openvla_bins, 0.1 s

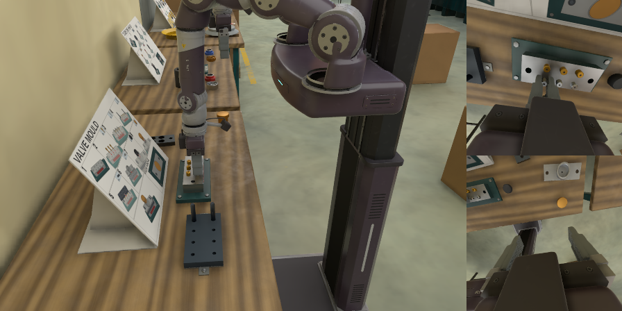R -33 -358 1272, 2 86 51, -8 -51 86, 94. L -105 40 1099, 2 86 51, -6 -51 86, 12. Base. Camera 658, -2 -86 -51

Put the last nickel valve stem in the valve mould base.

128 128 128 128 128 128 255 128 129 129 128 128 128 0 128 128 128
